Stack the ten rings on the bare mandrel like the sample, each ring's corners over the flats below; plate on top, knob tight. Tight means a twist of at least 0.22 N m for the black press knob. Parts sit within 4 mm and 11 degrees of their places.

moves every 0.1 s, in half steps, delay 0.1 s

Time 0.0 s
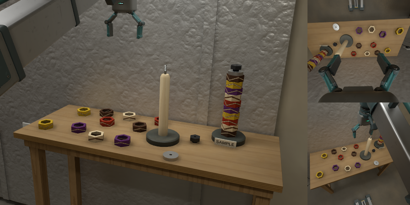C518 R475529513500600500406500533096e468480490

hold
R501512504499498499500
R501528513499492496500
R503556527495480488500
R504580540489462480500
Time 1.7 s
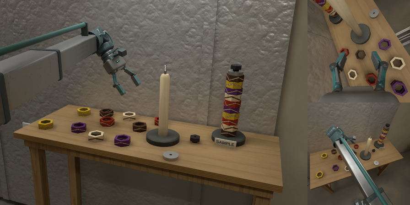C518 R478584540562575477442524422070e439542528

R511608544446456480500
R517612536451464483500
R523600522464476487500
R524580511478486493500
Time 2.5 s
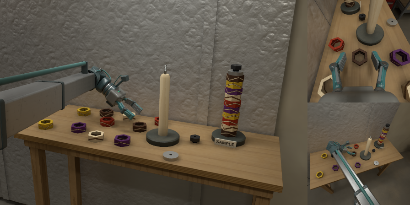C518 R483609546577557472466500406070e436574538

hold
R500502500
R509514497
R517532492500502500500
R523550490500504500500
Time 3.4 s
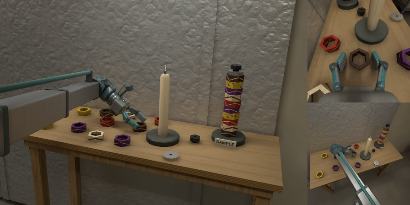C518 R487620544576557470464500407067e441583537

hold
R500504500
R500502500
hold
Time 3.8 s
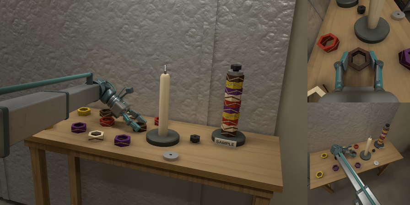C518 R487621544576557470464500407054e441584537

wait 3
R500480500
R500454500
R500414500501498499500
R501386499501494499500
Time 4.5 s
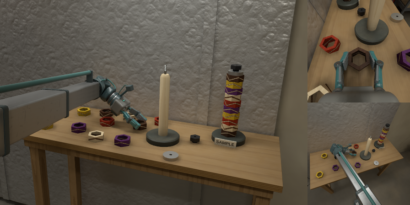C518 R487612544577557471465500406054e441579536

R501366499500488497500
R501360499499484499500
R503358500499480499500
R504360499499478499500
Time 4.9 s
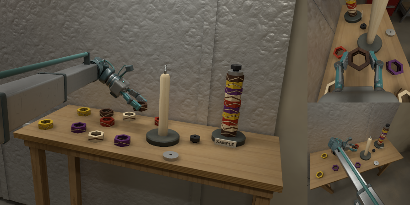C518 R488589544579557478474500404054e440558532

R504360499500478497500
R503360497500478497500
R504358496500476497500
R509360495499474496500
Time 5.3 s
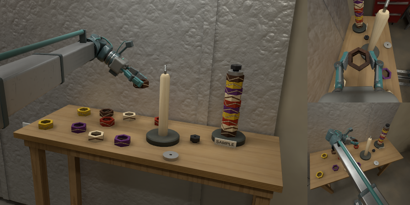C518 R488565544582556489487500401054e439537526

R522368482499474499500
R535380467499474499500
R556406448500474500500
R571436432500476500500
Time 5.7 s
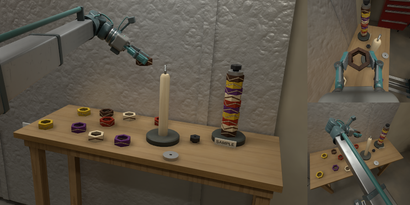C518 R495546538583556501502500400054e442519515

R582472421500478503500
R584496417500480503500
R572512428
R556514446501492501500
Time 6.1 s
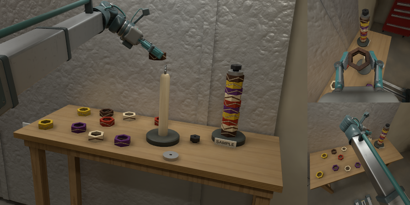C518 R507544526582557510512500401054e455516496

R531510469
hold
hold
hold
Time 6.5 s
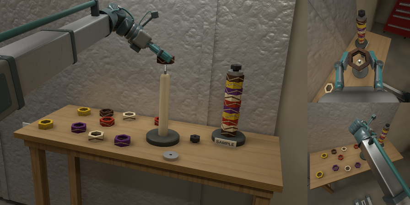C518 R511546522581557511513500401054e459517492

hold
R500522500
R501544499
R501568499
R501580499
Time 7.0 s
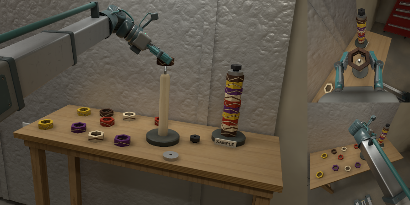C518 R511550522581557511513500401054e459522492

R500594500
R500610500
R500624500
R500634500
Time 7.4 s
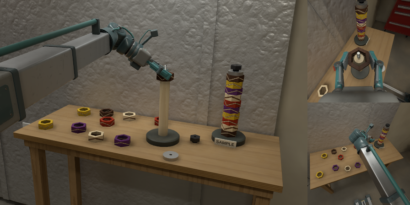C518 R511569522581557511513500401054e459538491

R499640501
R500642500
R500642500
R499638499
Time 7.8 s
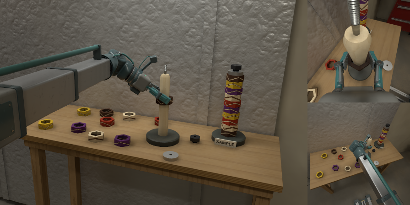C518 R511593522581557511513500401054e459559492

R500626500
R499608501
R500580500
R499554499
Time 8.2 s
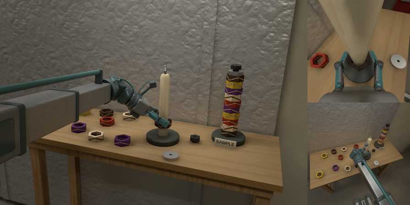C518 R511610522581557511513500401054e459576492

R499526499
R500510500499500501515
R500502500
hold
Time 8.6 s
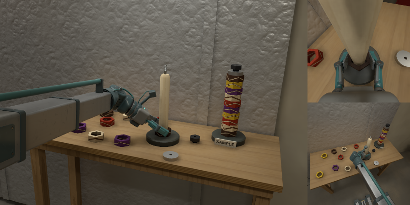C518 R511615522581557511513500401054e459579492

hold
hold
hold
hold
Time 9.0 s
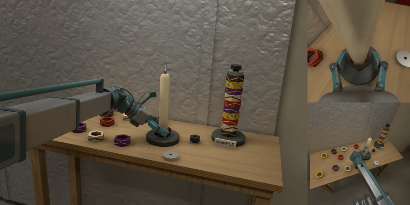C518 R511615522581558511513500401070e459579492

hold
R480500499
R458500496
R431500493
R417498495500498500500
R417494514500494500500
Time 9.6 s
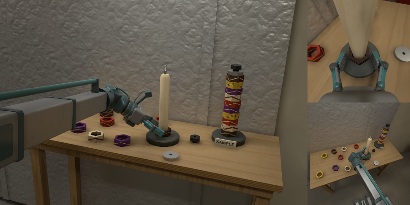C518 R504615521581557511513500401070e451578491

R422488539500486500500
R431482570500478500500
R433478592500472500500
R435474606500468500500
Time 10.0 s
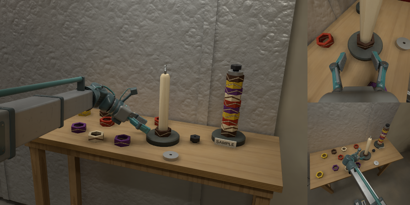C518 R489613530580557519524500403070e440576495

R436472614500466500500
R438472615500464500500
R440474615500464500500
R440478615501464501500
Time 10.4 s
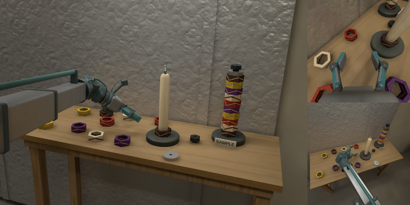C518 R479608550574557535543499410070e434572505

R445482611501466501500
R457492597503472500500
R470504580501478499500
R487522556500486500500
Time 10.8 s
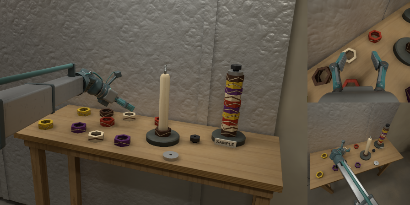C518 R471606567567557547558500418070e430571515

R500532538500492500500
R506526519
hold
hold
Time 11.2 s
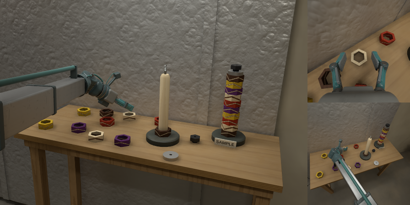C518 R471610572565557549560500420070e431575519

R500502500
R500502500
hold
R504508502
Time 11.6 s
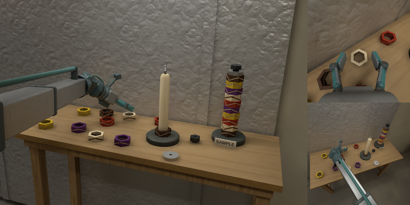C518 R471611572565557550560500420070e431575519

R510522507
R515538510500498500500
R516548515
R515546510
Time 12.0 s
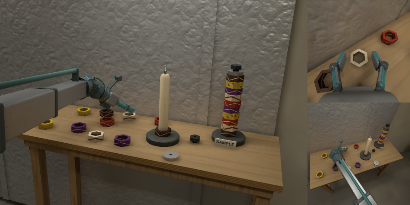C518 R473616573565557550561500421070e433579520

R510538507
R506526503500500500476
R501514501
R500506500
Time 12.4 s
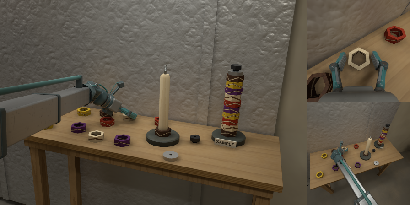C518 R474621574565557550561500421069e434584521

hold
hold
hold
hold
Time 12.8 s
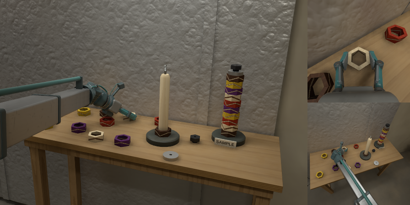C518 R474621574565557550561500421055e434584521

hold
R500480500
R501456499500502500500
R506420492500506500500
R512396483500512500500
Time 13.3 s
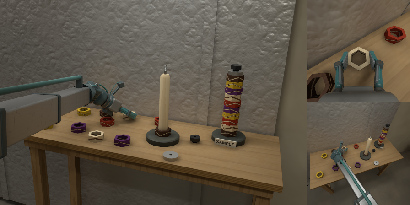C518 R474615574565557550560500420055e434579521

R521382472500522500500
R528376460500532500500
R533378453500540497500
R536380448500542497500
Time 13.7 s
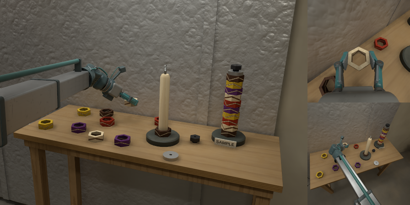C518 R478595568572557539547500412055e435561521

R537380449500544497500
R539380448500544497500
R539382445499544499500
R539382442499546499500
